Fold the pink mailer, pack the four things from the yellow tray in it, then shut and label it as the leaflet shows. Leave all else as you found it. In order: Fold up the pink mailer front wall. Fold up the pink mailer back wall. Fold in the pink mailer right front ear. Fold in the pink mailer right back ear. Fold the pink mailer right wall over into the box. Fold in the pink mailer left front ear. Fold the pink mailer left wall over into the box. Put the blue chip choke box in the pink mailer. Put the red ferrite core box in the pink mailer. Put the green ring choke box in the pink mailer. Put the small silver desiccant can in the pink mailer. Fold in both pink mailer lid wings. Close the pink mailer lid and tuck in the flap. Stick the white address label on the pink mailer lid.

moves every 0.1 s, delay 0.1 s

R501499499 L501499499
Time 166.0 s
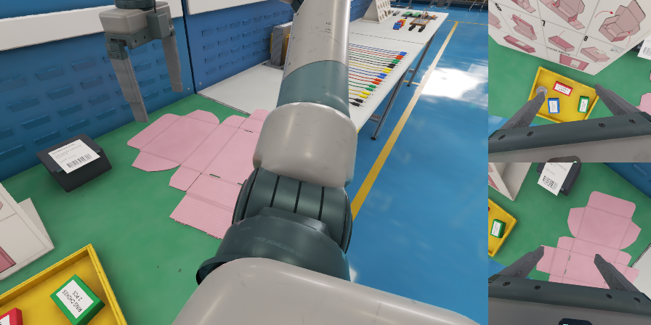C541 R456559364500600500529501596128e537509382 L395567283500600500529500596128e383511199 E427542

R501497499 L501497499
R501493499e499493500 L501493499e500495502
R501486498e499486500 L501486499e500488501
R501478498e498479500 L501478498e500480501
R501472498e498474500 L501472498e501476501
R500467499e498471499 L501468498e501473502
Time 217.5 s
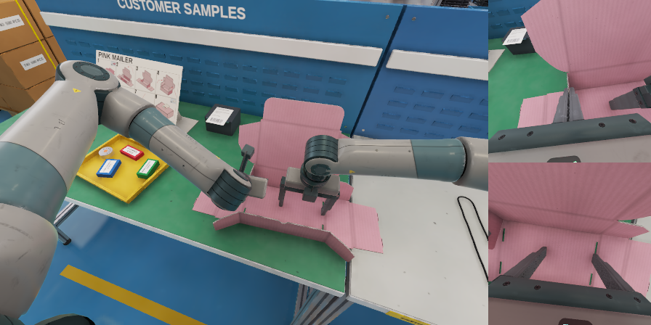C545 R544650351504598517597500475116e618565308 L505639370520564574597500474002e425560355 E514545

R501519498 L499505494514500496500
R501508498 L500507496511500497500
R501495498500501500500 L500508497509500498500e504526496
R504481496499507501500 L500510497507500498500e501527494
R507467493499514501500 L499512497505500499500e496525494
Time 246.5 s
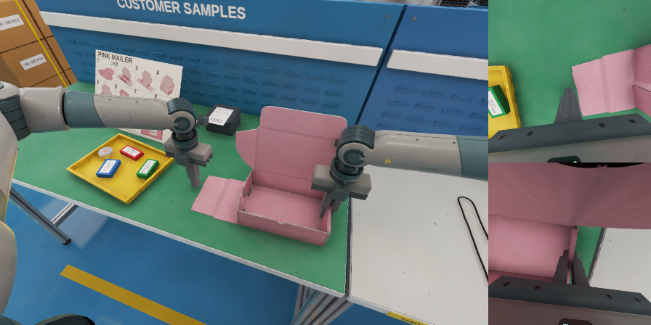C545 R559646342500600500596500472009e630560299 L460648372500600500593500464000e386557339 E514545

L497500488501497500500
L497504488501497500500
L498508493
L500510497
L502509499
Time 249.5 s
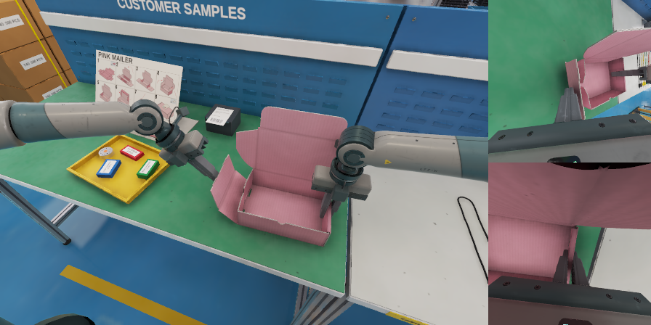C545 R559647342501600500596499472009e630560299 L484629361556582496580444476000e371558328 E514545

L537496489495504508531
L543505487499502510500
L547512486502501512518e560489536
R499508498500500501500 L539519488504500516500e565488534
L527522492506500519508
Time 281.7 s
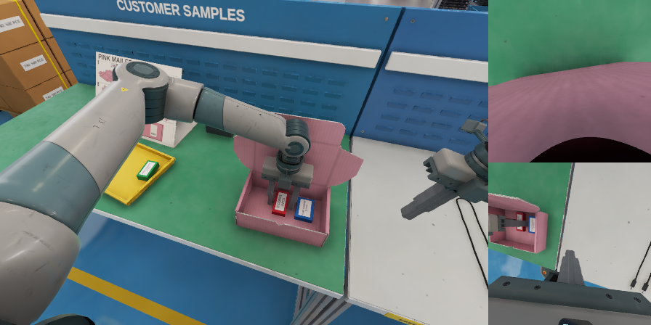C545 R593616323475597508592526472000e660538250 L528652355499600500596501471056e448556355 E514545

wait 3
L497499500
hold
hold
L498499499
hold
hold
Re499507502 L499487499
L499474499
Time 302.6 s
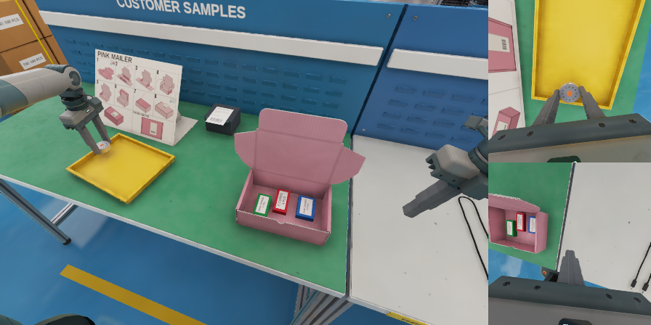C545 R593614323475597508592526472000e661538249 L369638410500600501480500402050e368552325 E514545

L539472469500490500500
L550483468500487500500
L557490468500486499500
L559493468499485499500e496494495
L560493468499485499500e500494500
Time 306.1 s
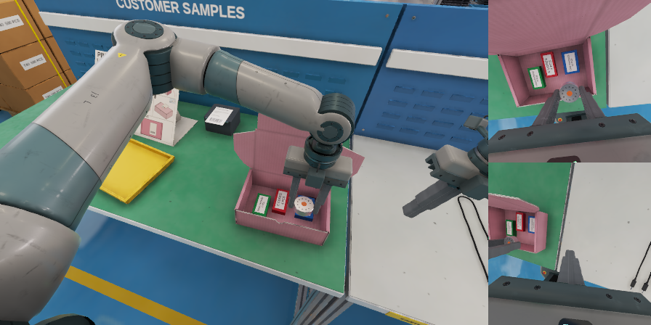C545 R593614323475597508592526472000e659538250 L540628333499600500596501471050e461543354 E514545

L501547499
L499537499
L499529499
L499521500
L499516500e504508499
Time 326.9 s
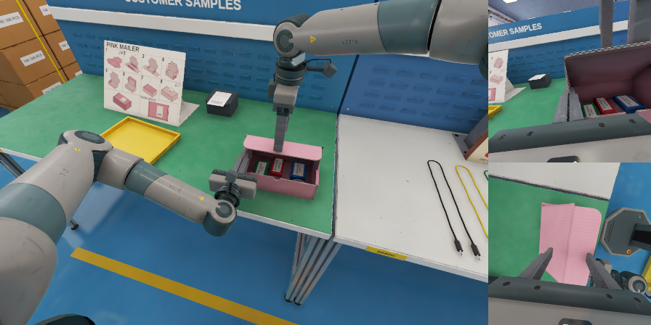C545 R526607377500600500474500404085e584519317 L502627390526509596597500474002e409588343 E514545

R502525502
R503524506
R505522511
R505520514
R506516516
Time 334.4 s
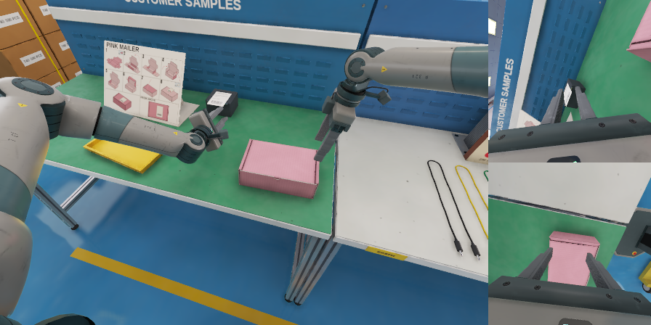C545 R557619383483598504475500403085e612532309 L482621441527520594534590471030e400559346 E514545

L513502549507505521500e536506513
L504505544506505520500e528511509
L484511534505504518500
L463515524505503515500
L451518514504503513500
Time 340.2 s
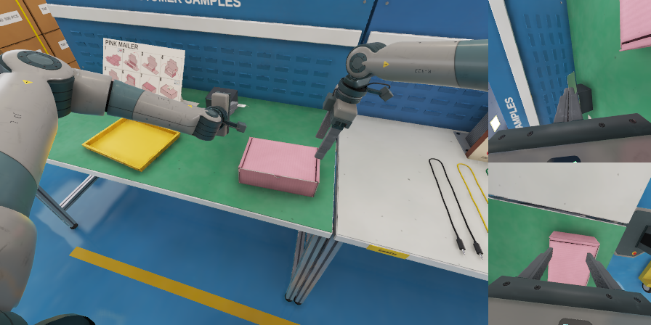C545 R557617383483598504475500403085e612530309 L494614434526533591491594469000e406549349 E514545

L524500437e515506506
L524500437501499500500e520508507
L524499438501499500500e523511507
L524499438e529511508
L524499439501499499500
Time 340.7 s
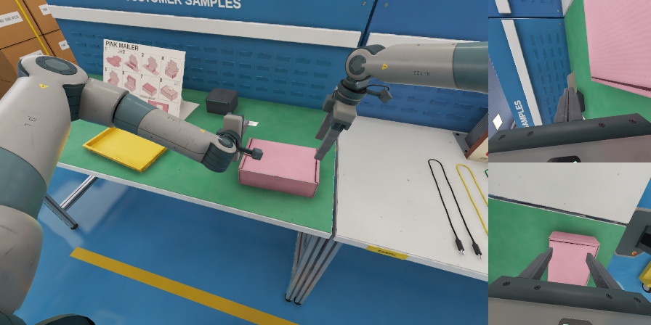C545 R557618383483598504475500403085e612530309 L503615407525532592491595469000e414553351 E514545

L528500440
L534501445501498499500e551520509
L545502457e561519508
L553504468e567519505
L555508477e562519502
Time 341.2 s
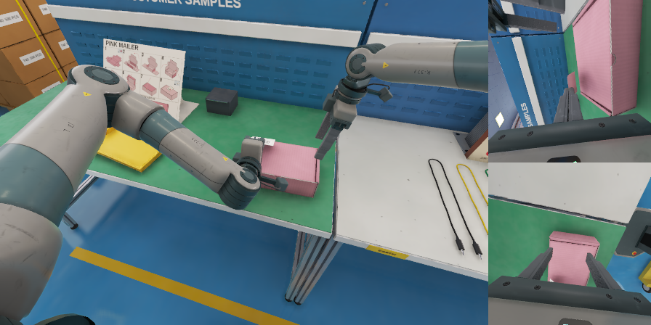C545 R557618384483598504475500403085e612530309 L516615386523531592493595470000e430558354 E514545

L549514480e554520499
L531520483
L513525486
R499499499 L502525490
L498521493500501500500
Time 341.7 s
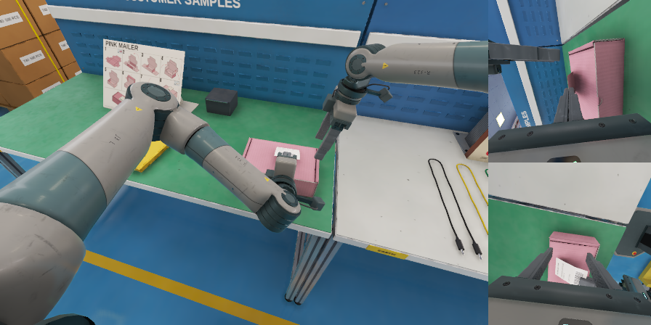C545 R557618384483598505475500403085e611530309 L533623377523531592493595470000e451569354 E514545

L498512496
hold
L499501498
hold
hold
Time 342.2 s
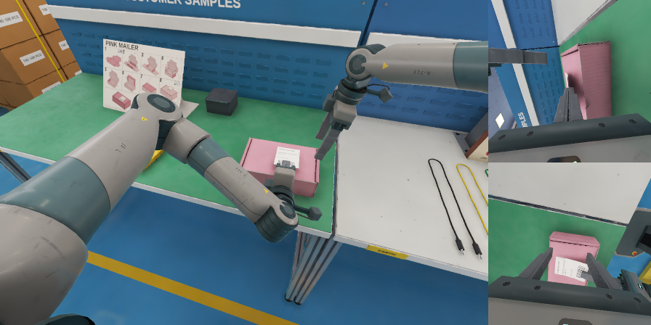C545 R557618384483598505475500403085e611530309 L533628376524531592493595470000e451572353 E514545

hold
hold
L499499500
L499500500
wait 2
L499499499
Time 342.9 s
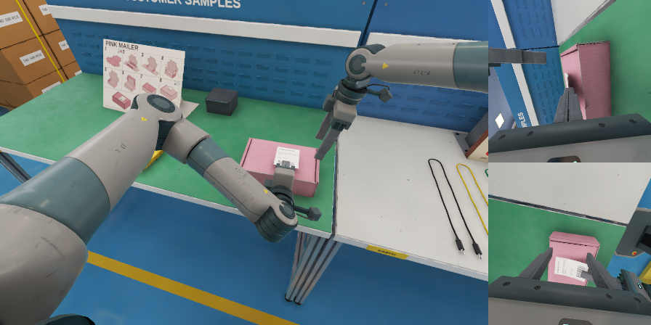C545 R557618384483598505475500403085e611530309 L532628376524531592493595470000e450572353 E514545

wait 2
R489501507500500500460
R477504515500500500460 L500499500
R464508522500500500460
R459513524500500500460 L500499501
R462518519500500500460
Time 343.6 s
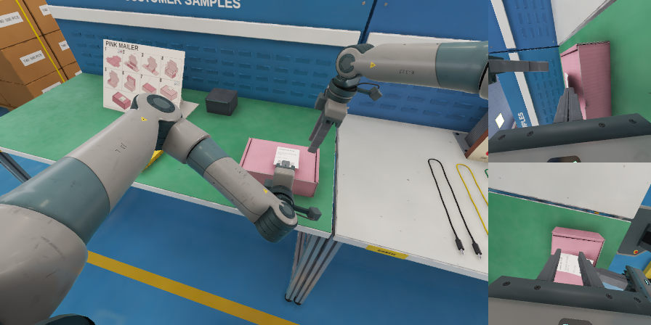C545 R549620389483598504475500403028e601534315 L532628376524531592493595470000e450572353 E514545

R469521513501500500487
R477521507
R483519504501500500500
R490515502
R495512500
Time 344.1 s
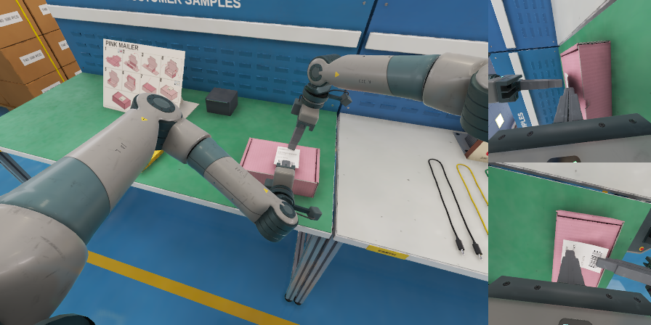C545 R538629394483598504475500403000e591541320 L533628376524531592493595470000e451572353 E514545

R499509499
R500507499
R500504499
L500499499500500500510
R500503499
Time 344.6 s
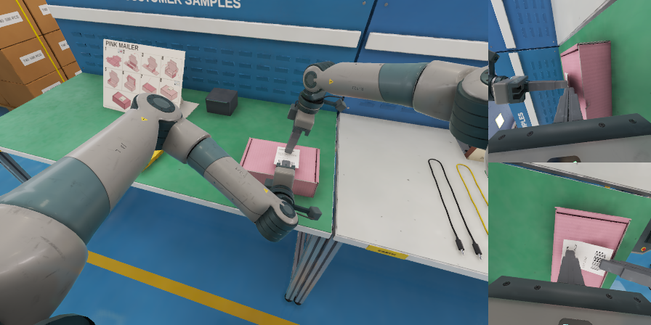C545 R537632395483598504475500403000e591543320 L533628377524531592493595470000e451572353 E514545

L499498498
L498495491
L494492482e502498500
L487489474e501497500
R500502499 L478487473
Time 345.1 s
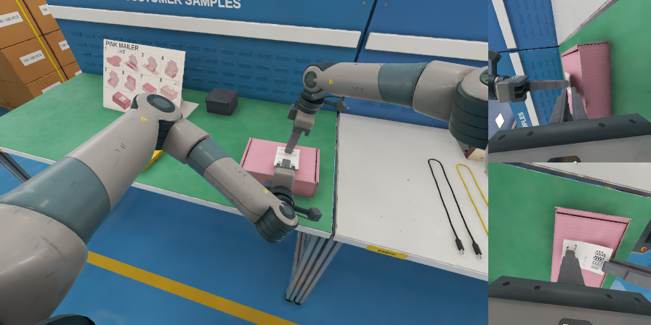C545 R537632395483598504475500403000e591543321 L532626373524531592493595470010e451571353 E514545

R500498497 L463487478
R499494493 L450487487
R496492483 L441488499e444485502
R493492474 L437490508500499500540e437480499
R493498473 L437492514499499500540e425484493
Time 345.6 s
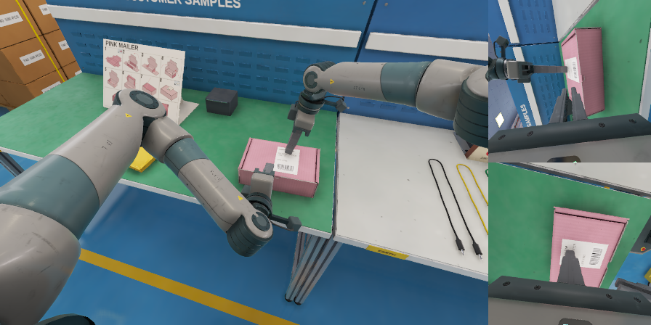C545 R536630391483598505475500403000e594540319 L513621367524531592493595470010e434567354 E514545

R495503479 L438494517498499501538e414492485
R498507489 L439495519e407500476
R499508495 L441495519499500501500e412495471
R500506497 L447495517
L456495514500500500500
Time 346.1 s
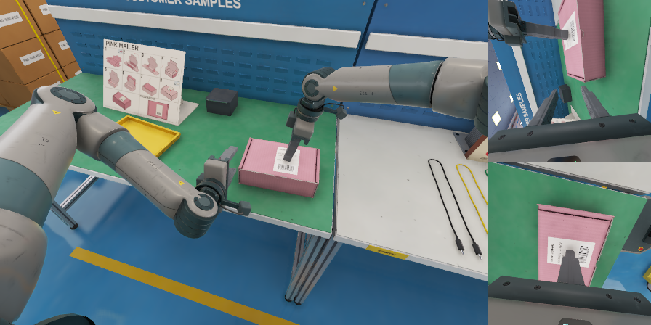C545 R535632385483598505475500403000e597539318 L487619375523534591492594467060e398564345 E514545

R500498496 L473497508499500500500
R499494493
R496492483
R494493474
R494498473
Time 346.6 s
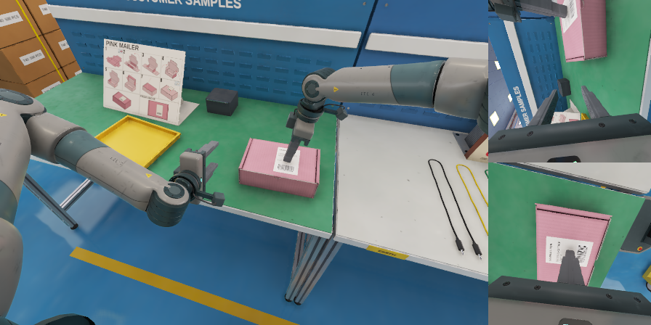C545 R534631382483598504475500403000e599536317 L478619378523535591492594466060e388562340 E514545

R496503479
R498507488 L500499499
R500509495e497504502
hold
R501502499
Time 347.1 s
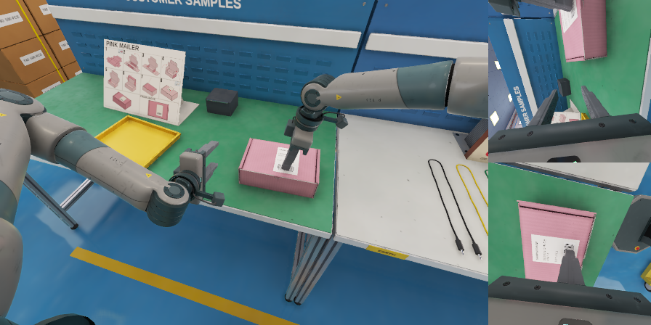C545 R532632376483598505475500403000e600535316 L478619378523535591492594466060e388562340 E514545

R501494499
R501485499
R504472499
R510463499
R527463502
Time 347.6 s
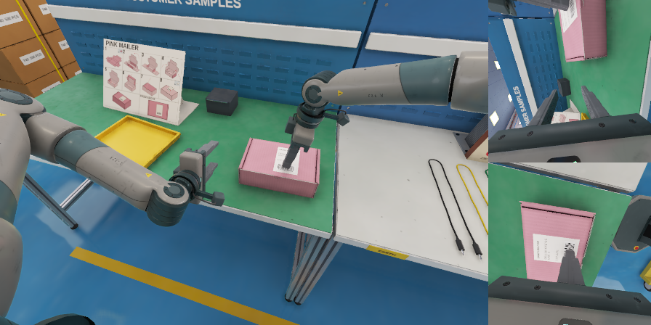C545 R533627376483598504475500403000e602531314 L478619378523535591492594466060e388561340 E514545

R544470505500500500540
R557478507500500500540
R561482507500500500540
R561484506500500500520e527499484
R560484506
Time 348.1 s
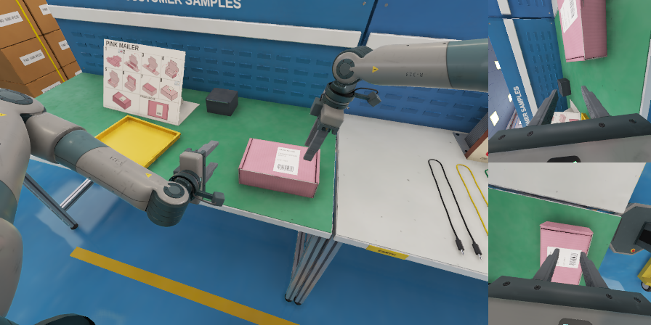C545 R553616379483598505475500403061e614528307 L478618378523535591492594466060e388562340 E514545

R554486505
R545488505
R528493502
hold
R503498499
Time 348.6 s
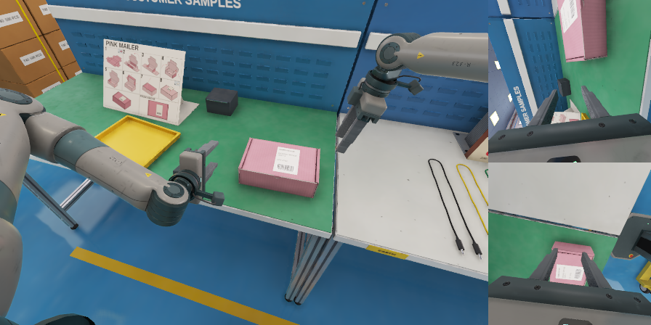C545 R572611381483598505475500403060e621528302 L478618378523535591492594467060e388561340 E514545

hold
hold
hold
hold
L501499499
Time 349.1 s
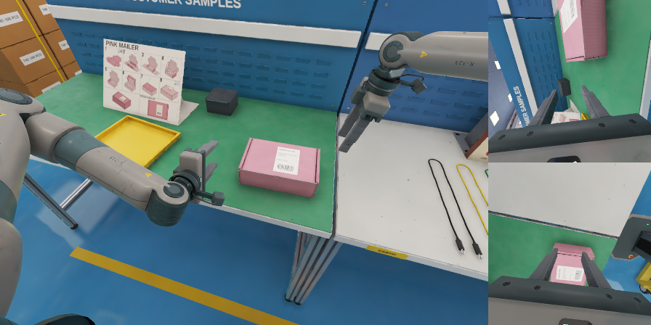C545 R572611381483598504475500403060e621528302 L478618378523534591492594467060e388561340 E514545

hold
L501499499
hold
hold
hold
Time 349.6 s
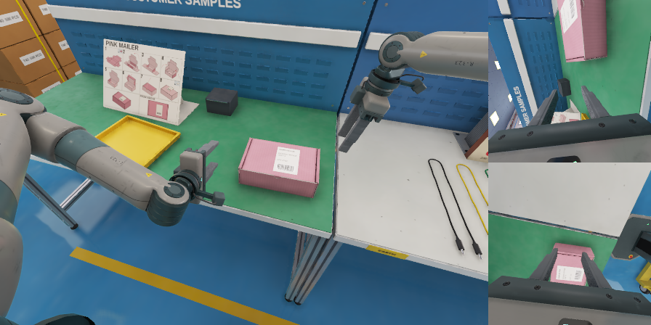C545 R572611381483598504475500403060e621528302 L478618378523535591492594466060e388562340 E514545

done
